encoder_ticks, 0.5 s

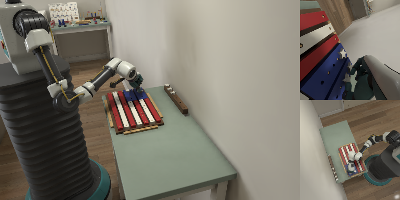R joints -2 28 116 49 -67 -70, 455 -273 42, 48 -16 -86, 32 95 1, 11, tips 18 29 106, 18 65 108, 6 44 71, -10 41 62, -22 40 56. Torso joints 399. Base. Camera -209 -1294 663, 51 71 -49, 80 -60 -4
2026,2365,3364,2608,1283,1255,11,18,29,106,18,65,108,6,44,71,-10,41,62,-22,40,56,399,0,0,2048

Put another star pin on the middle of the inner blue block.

2123,2417,3243,2667,1310,1209,11,17,29,106,17,65,107,6,43,74,-10,41,65,-21,40,59,399,0,0,2048
